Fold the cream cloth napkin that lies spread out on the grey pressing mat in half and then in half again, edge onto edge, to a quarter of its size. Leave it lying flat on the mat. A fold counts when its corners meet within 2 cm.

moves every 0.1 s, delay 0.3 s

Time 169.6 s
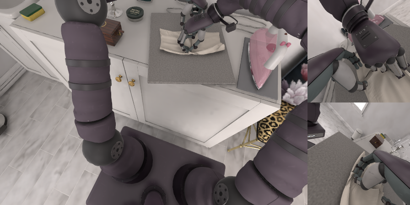C562 R540616377497600500400497508000t516539636i523552638m506550637r491534564l477533557e592550291 L543607401501600500400501507046t515489640i523428641m506428641r491468570l477468563e464544332

Rt499497501m500500501r500501497
Rt499496502i500501501m500501501r500501498
Rt499495502m500501501r500500501l500500501
R501502499r500499503l500499502
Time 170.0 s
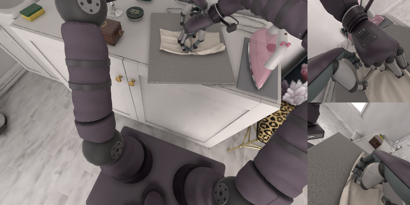C562 R540616377496600500400496508000t516538637i523551639m506550639r491535561l477534554e592550291 L543607401501600500400501507046t515489640i523428641m506428641r491468570l477468563e464544332

Rm500501501r500498504l500499503
Rt499495502i501502501r500499504l500499503
Rt499494502r500499503l500499503
Rr500500503l500499503
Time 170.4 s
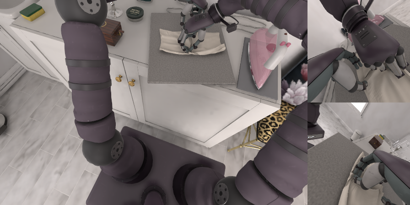C562 R540616377496600500400496508000t516538637i523552639m506551639r491534563l477534556e592550291 L543607401501600500400501507046t515489640i523428641m506428641r491468570l477468563e464545332

hold
Rr500500502
Rl500500501 L500501499
Rr500499501 L499509497500502499500
L499517496500503498500
L499520497
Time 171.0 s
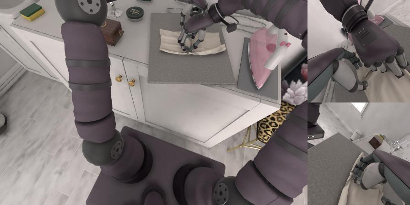C562 R540616377496600500400496508000t516537638i523552639m506551639r491533568l477532560e592550291 L543607401501600500400501507046t515489640i523428641m506428641r491468570l477468563e464545332

Rl500499501 L499518498
L500515499
L500512499
Rr500500501 L500508499
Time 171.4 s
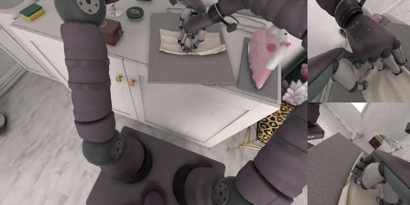C562 R540616377496600500400496508000t516537638i523552640m506551639r491532568l477532560e592550291 L543613401503600499400503509046t515489640i523428641m506428641r491468570l477468563e463546333

hold
hold
hold
L500507499t500496500i500505500m500506500
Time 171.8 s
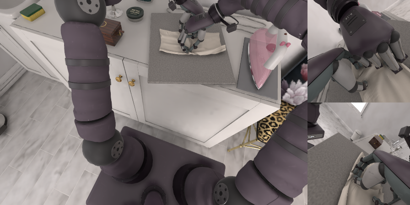C562 R540616377496600500400496508000t515537638i524553640m506551640r491532569l477531561e593551292 L543615401502600500400502509046t515489639i523428641m506428641r491468570l477468563e463546334

L501507499
L502507499i500505500
L503507499t500495500i500503499m500503499r500500499
Lt501480497i499509497m500508496r500499497l500499497
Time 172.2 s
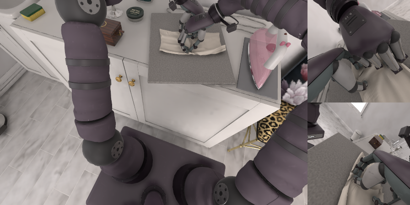C562 R540616378496600500400496508000t515537638i524552640m506551640r491532569l477531561e593551292 L543615401502600500400502509042t515489639i523431641m506433641r491468570l477468563e464546334

Lt502467493i498514495m500514494r500500496
Lt502465492i498513496m499513495r500500496l500499497
Lt502478495i499508498m499508498r500499496l500499497
Lt500498501i500504501m500503501r500499496l500499497
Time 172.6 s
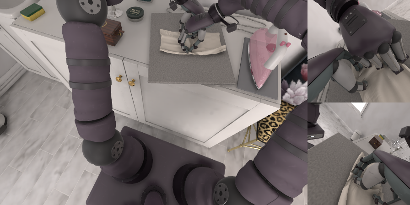C562 R540616378496600500400496508000t515537638i524553640m506551640r491532569l477531561e593551292 L543616401502600500400502509011t516470636i522443637m506444636r491468567l477467560e464546334

Lt499504503i501501503m500501503r500499497l500499497
Lt499506503r500499497l500499497
Lm500501502r500499497l500499497
Lt499506502i501499502r500499497l500499497
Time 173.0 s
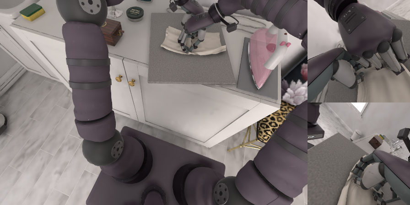C562 R540616377496600500400496508000t516537638i524553640m506551640r491532569l477531561e593551291 L544616401503600500400503509001t517463635i522447637m506448637r491467563l477466557e464546334

Lr500499498
R501500499 L499505499t499507503i501498502r500500501l500501501
R501496499 Lm500500501r500501503l500501503
R501494499 Lr500501504l500502504
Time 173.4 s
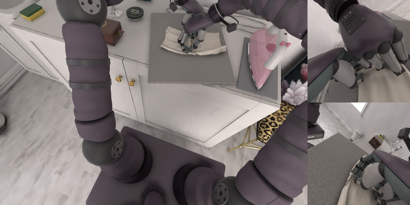C562 R540616377496600500400496508000t515537638i524553640m506551640r491532569l477531561e592551291 L544616401503600500400503509002t516466637i523449638m506449639r491465559l477465553e464546334

Lr500501504l500501504
Rt500495500i500502500m500504500r500500501l500500501 Li501498502r500501504
Lr500501503l500501502
Lr500501502l500501502
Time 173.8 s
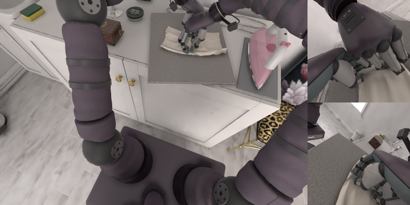C562 R541614377496600500400496508006t515532639i524554640m506552640r491532569l477531561e592550291 L544615401503600500400503509002t516466637i523449639m506449639r491467564l477467558e464546334

Li501498501r500500502
Lm501500501
R501499499t500496500i500504500m500505500 Ll500500501
R503499499 Lr500500501
R504499499
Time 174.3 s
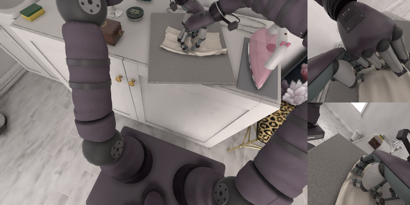C562 R541614377496600500400496508013t515528639i524555640m506555640r491532570l477531562e592550291 L544615401503600500400503509002t517466638i523450639m506449640r491467567l477468560e464546334

R503500499
hold
hold
hold
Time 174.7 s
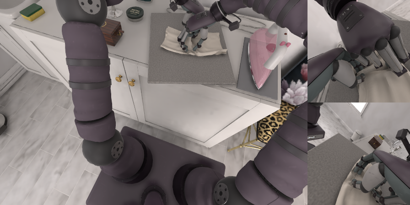C562 R542614377496600500400496508021t514524639i524559640m506560640r491532570l477531562e593550291 L544615401504600500400503509002t517467638i523450639m507450640r491467568l477468561e464546334

R501500500t501497500i500504500m500503500
R502500500
R502501500
hold
R500501499 Li500498501
hold
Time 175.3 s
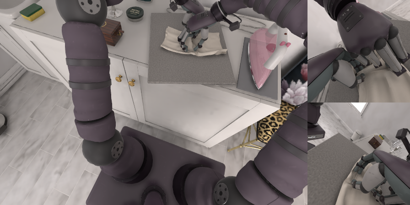C562 R542615377496600500400496508026t515522639i524563640m506563640r491532570l477531562e593550291 L544615401503600500400503509002t517467638i523450639m507450640r491467568l477468561e464546334

hold
hold
Rt500499501
R500501499
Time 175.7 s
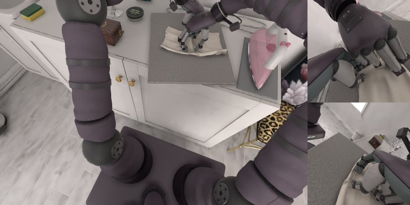C562 R542615377496600500400496508027t515521640i524563640m506563640r491532570l477531562e593550291 L544615401503600500400503509002t517467638i523450639m507450640r491467568l477468561e464546334

R500502499
R500504499t500499500
R500506500 L498506499
R500507500
hold
Rt500501500
R500506499t500505499i499498499m500498499r500500498l500501498
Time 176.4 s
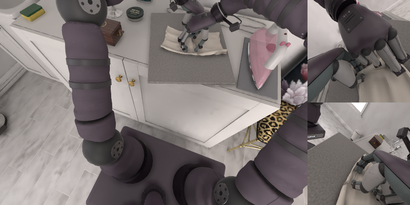C562 R542615377496600500400496508027t515521639i524563640m506563640r491532570l477531562e593550291 L544615401503600500400503509002t516467638i523449639m507450640r491467568l477468561e464546334

Rt500509499i499496499m500496499r500500496l500501497
hold
Rr500501496l500501497
Rt500495501i501503501m500503501r500500504l500499503
Rt500493502
